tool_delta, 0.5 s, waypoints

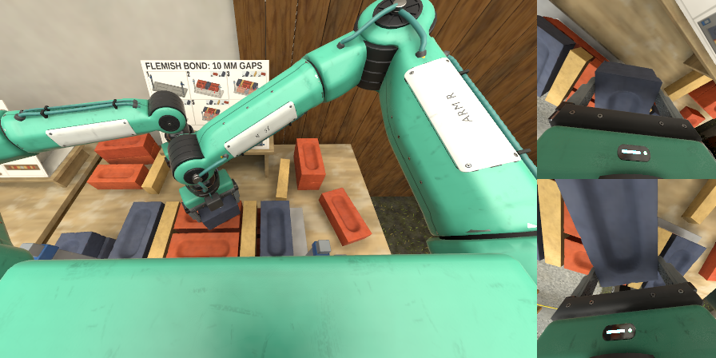R -140 459 211, -1 100 1, 85 0 52, 103. L -223 459 347, 0 100 0, 85 0 52, 102. Base. Head -1 56. Camera 736, 0 83 56, 100 0 0

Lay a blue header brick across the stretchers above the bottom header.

R457403479499500560490 L436486477500500561490 B500500500
